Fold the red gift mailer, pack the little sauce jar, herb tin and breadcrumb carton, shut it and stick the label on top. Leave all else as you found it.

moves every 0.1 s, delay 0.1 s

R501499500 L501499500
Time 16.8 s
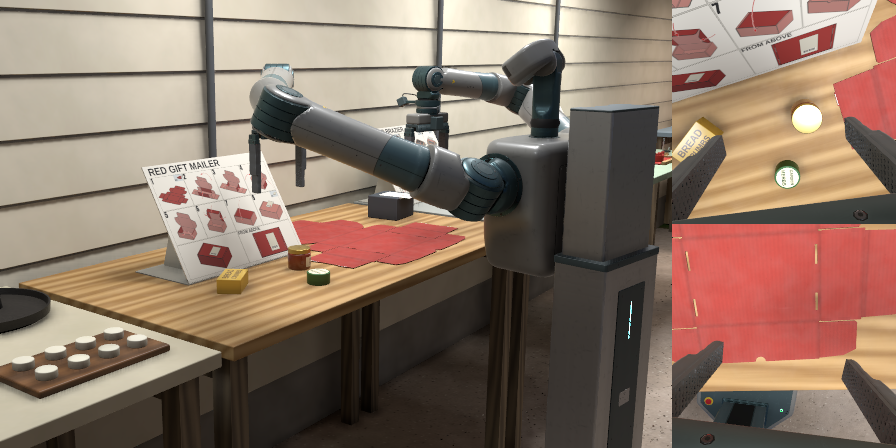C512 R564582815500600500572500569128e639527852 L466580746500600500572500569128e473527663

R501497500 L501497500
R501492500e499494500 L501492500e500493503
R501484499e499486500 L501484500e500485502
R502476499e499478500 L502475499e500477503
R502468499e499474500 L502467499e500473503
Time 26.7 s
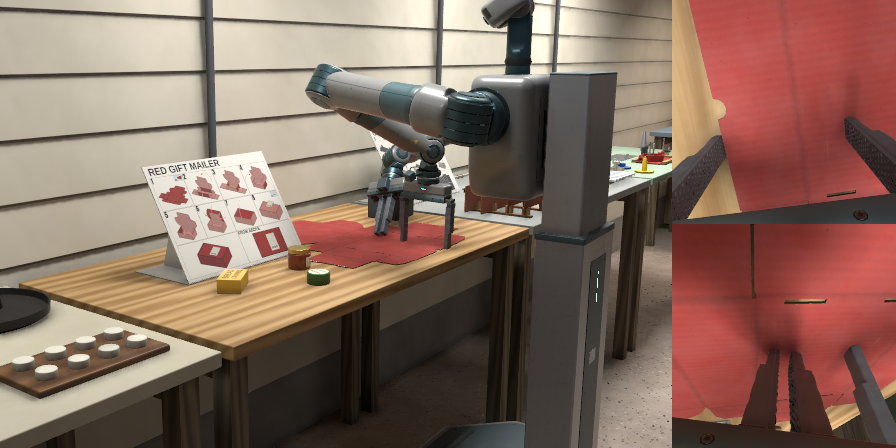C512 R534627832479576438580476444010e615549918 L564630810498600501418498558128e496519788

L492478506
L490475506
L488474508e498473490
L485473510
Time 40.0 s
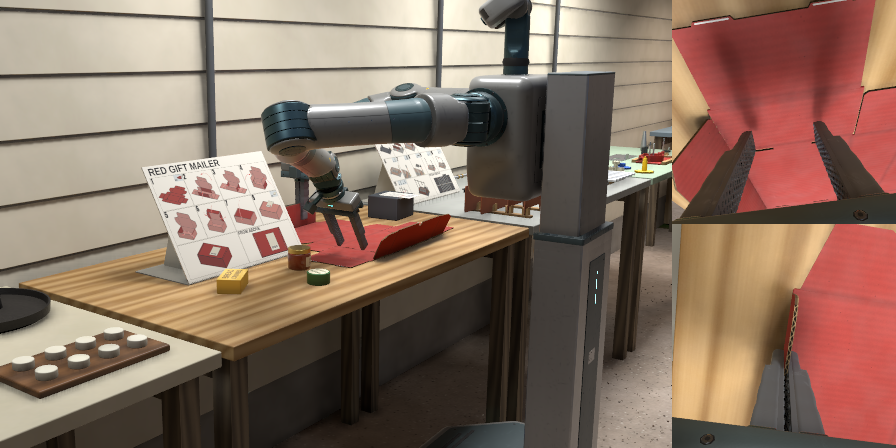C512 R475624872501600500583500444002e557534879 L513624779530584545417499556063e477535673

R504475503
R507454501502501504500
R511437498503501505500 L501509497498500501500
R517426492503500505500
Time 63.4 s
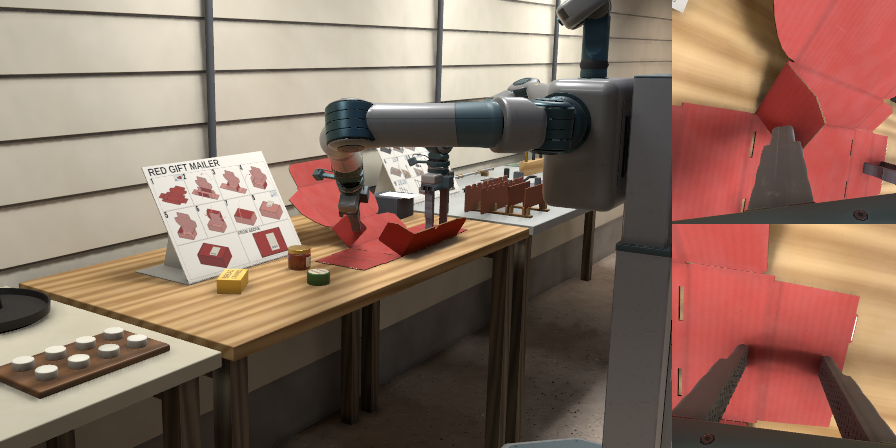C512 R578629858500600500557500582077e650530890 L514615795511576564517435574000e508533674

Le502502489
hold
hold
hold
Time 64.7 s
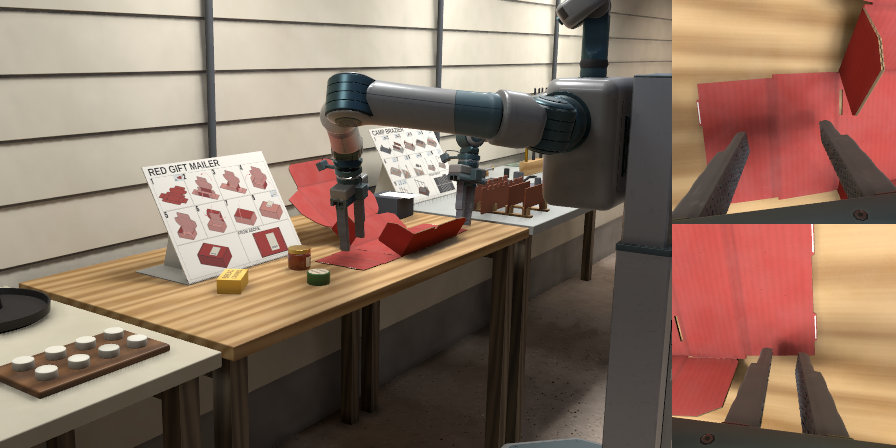C512 R599625853490596474574525562026e683532895 L512621771506598516549483585076e509520681

R517503441478518505490e534517497 L500530485
R496505442480517505500 L500522494
R478504450483514504500 L500512497
R501498502501499500500 L500500499
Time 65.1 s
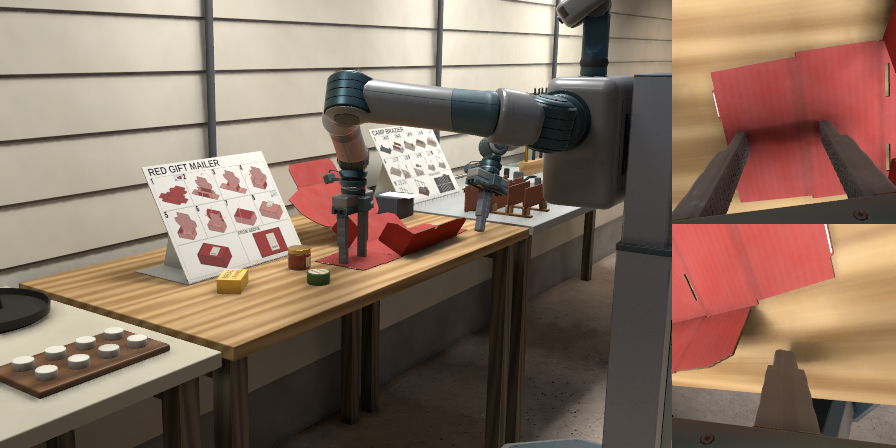C512 R607626835478587456583540539000e695538895 L512629764500600500557500582076e508520689

L500502498
hold
hold
hold
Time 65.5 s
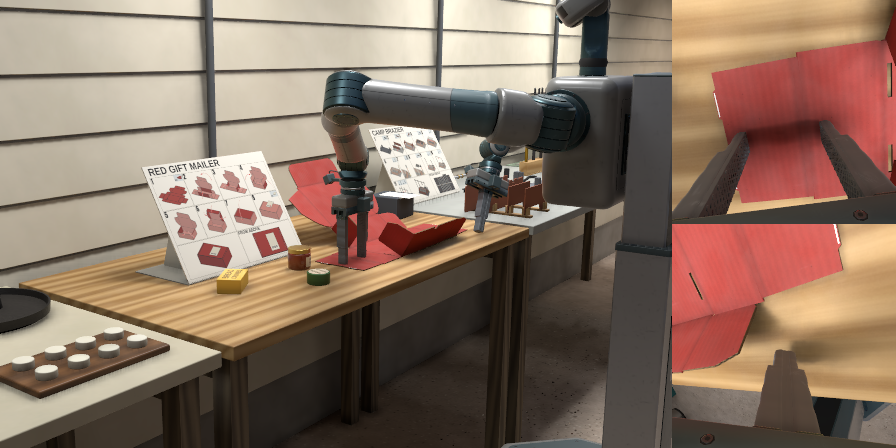C512 R606626835478587456583541539000e696538895 L512629764500600500557500582076e508520689

R494502489498502500500e488501501 L500501500
R487503479494505500500e483503502 L500503499
R483504472492507501500 L501504499
R482503474491508501500 L500505499
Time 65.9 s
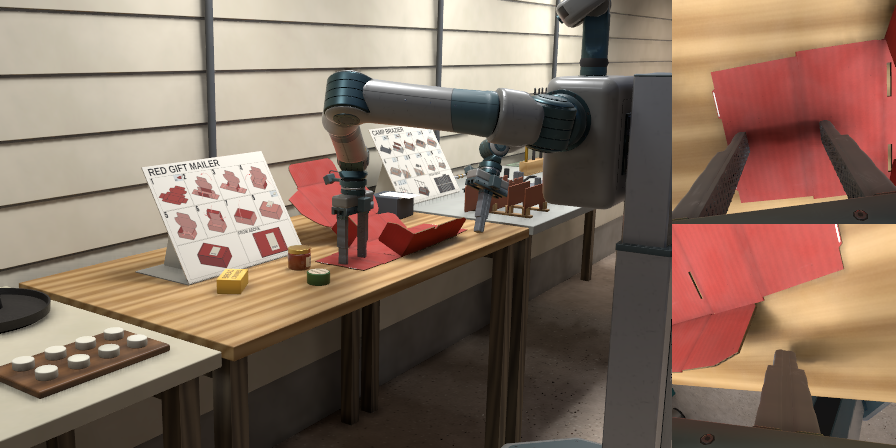C512 R605626833478586455583541537000e694538895 L512629764500600500557500582076e508521689

R478497490 L501506499
R474489508
R469484523
R466481527
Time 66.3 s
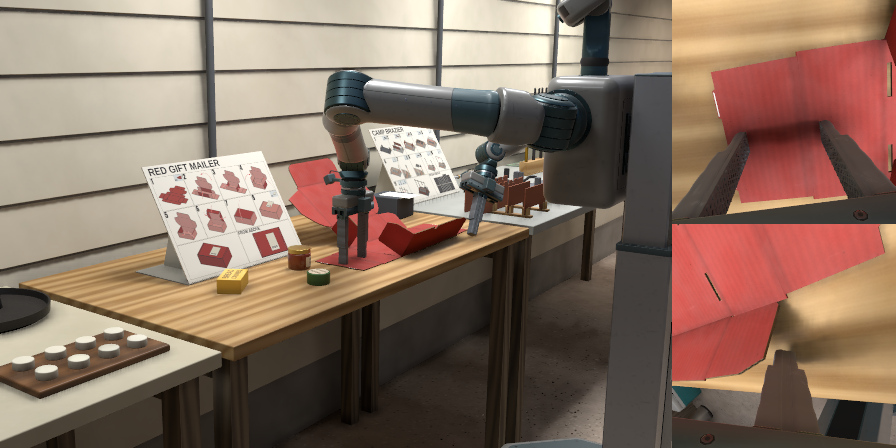C512 R599626829474582450585544528000e689540895 L512629764500600500557500582076e508521690

R458480522e468491501
R449478512
R444481496
R446488482
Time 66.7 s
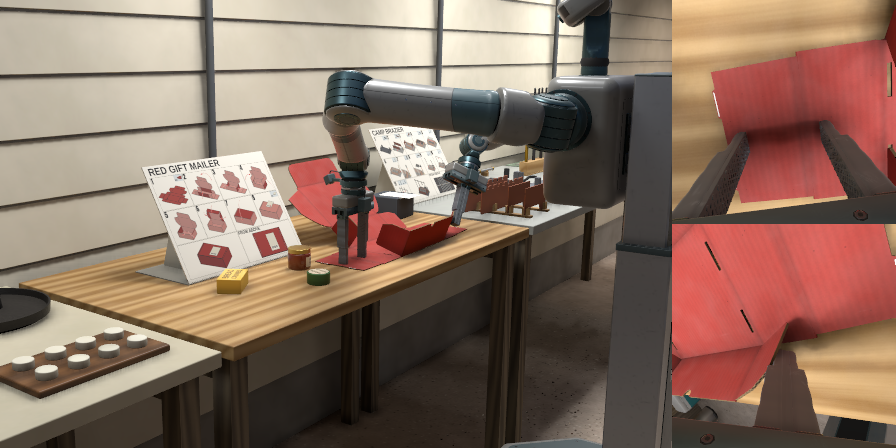C512 R589621836474582449585544528000e680538895 L512629764500600500557500582076e508521690

R454498467
R464506457e449503492
R478513452e457503492
R491516453e467503493
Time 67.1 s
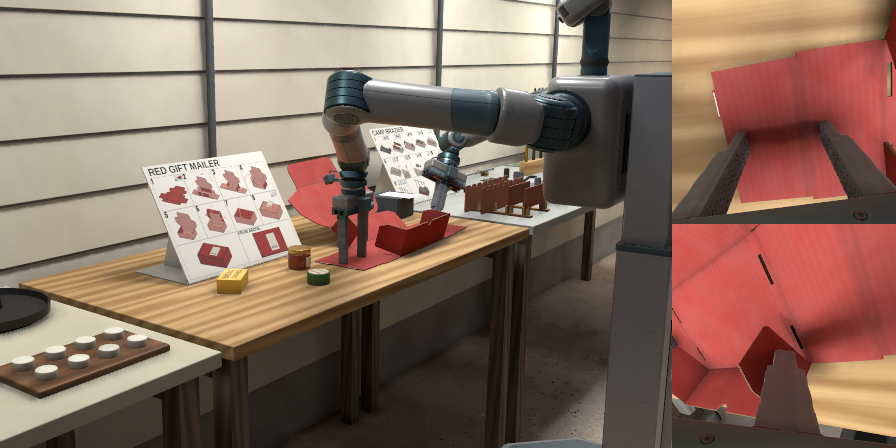C512 R571618828474582449585544528000e663537894 L512629764500600500557500582076e508521690

R498513466
R501506483
R500494510
R502485533
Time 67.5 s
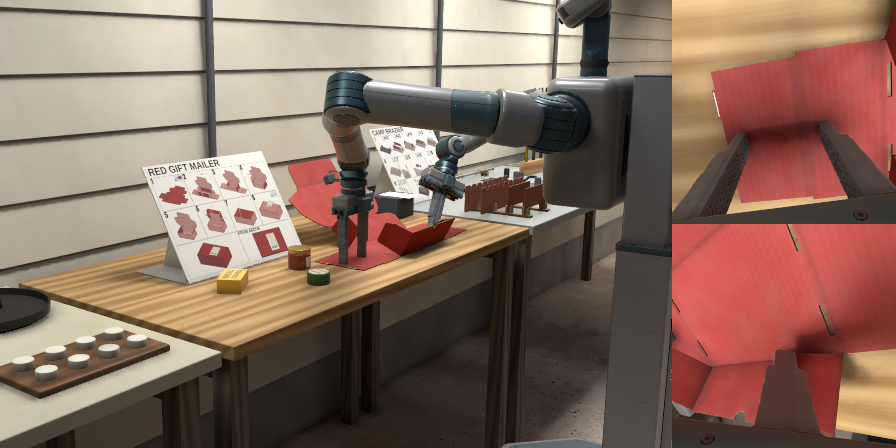C512 R568622816474582450585544528000e655538892 L512629764500600500557500582076e508521690

R513482549
R526484555500500501500e550496509
R534490559502500503500e558498508
R532495561504500506500e559498506
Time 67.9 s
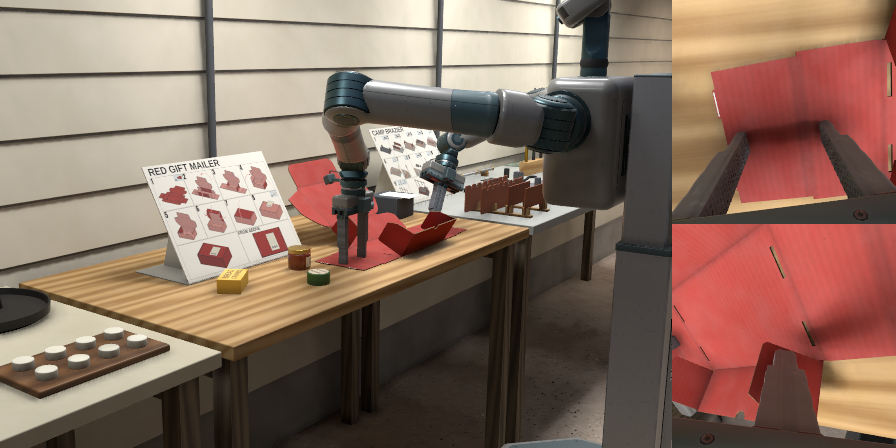C512 R570618826474582450585544528000e664537894 L512629764500600500557500582076e508521689

R515498563506500509500
R495499564507500510500
R476499563507500510500
R465500561507500510500
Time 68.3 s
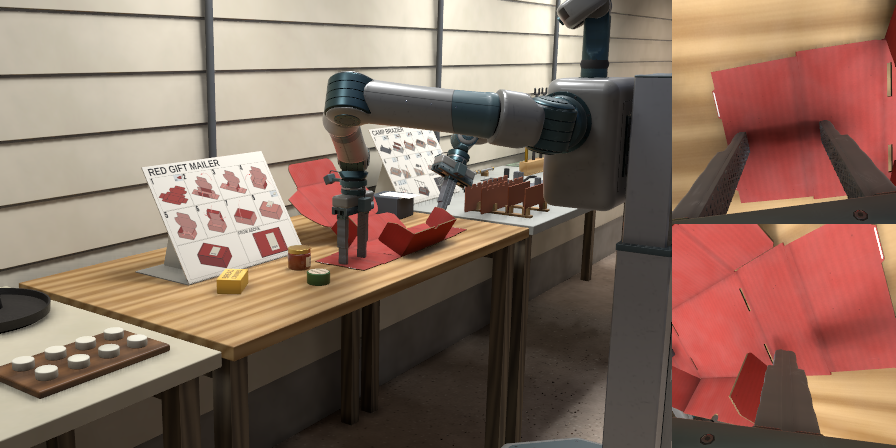C512 R578617849466582454581550530000e680537895 L512629764500600500557500582076e508521689

R459500560507500510500e480506499
R457501559507500511500
R454504554508500511500
R451511545508500511500
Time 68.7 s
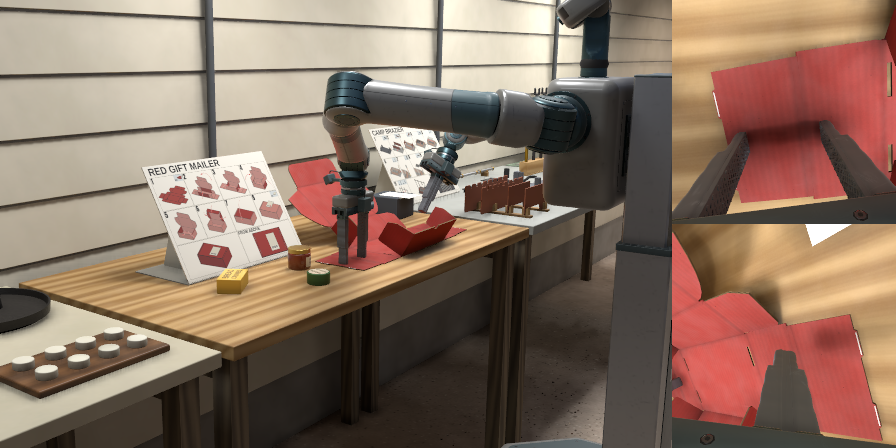C512 R567617866459581458576556534000e676540895 L512629764500600500557500582076e508521689

R447522527508501511500
R445531507508501511500
R447530484506501508500
R453521468504501506500e459512490
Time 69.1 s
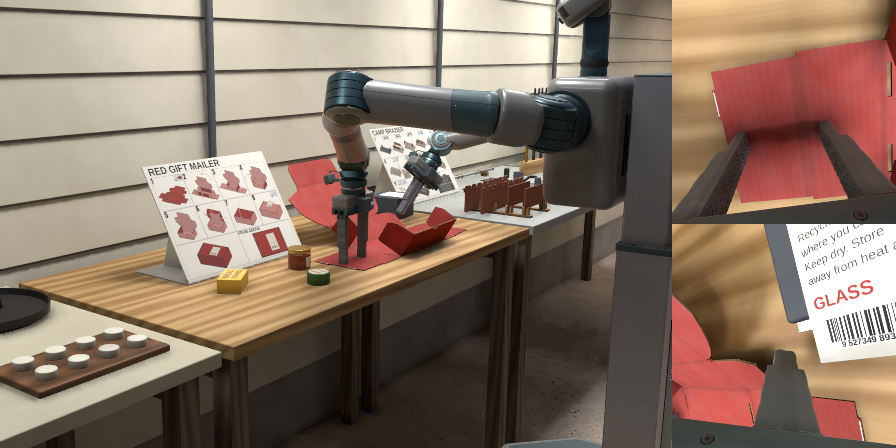C512 R550622880448578465568562539000e666546893 L512629764500600500557500582076e508521689

R477506465
R505495471
R527488479501500501500
R536486481
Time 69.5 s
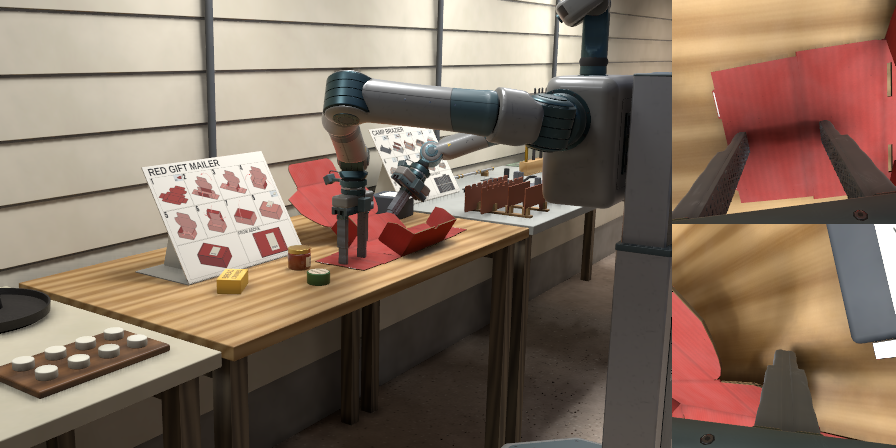C512 R539627872444577468565564541000e658547892 L512629764500600500557500582076e508520690

R531484477
R523482473
R516479470e510481503
R510477468
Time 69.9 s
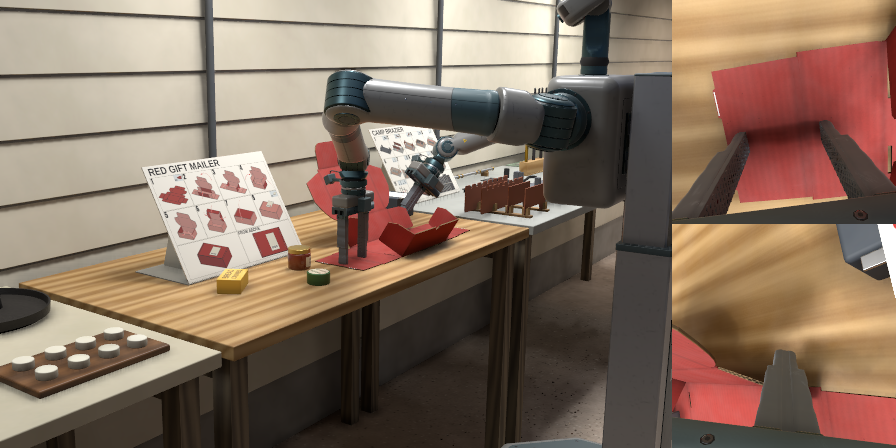C512 R550622865444576468565564541000e668543894 L512629764500600500558500582076e508520690

R503479458
R494484448
R481495443
R471508446
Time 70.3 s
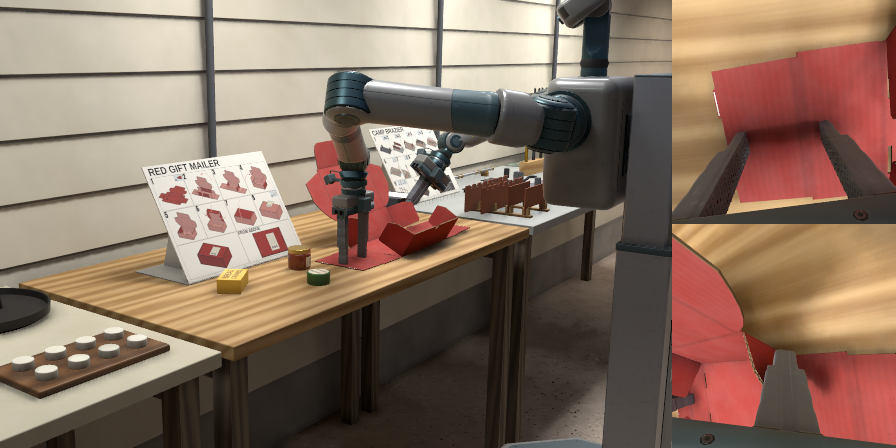C512 R552615853444576468565564541000e668536894 L512629764500600500558500582076e508521689

R465519458
R465525471
R474521484e467513490
R488510494e484504495
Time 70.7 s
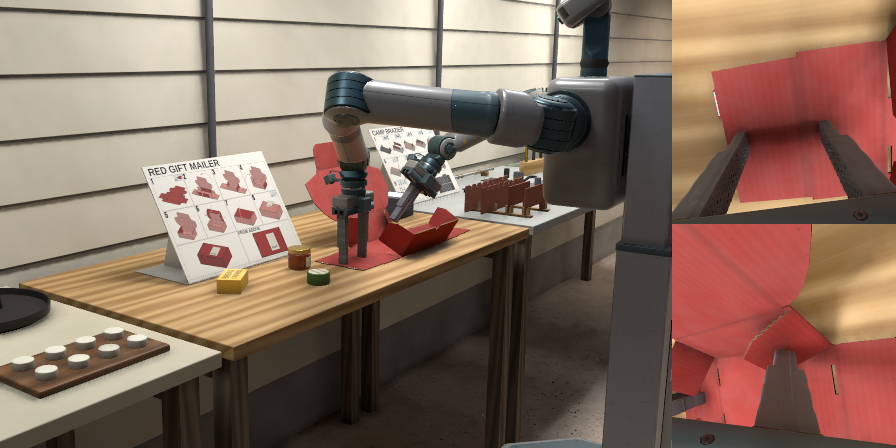C512 R542620838444577468565564541000e653538891 L512629764500600500558500582076e508521690

R509492503
R526478512
R531476521
R529482528
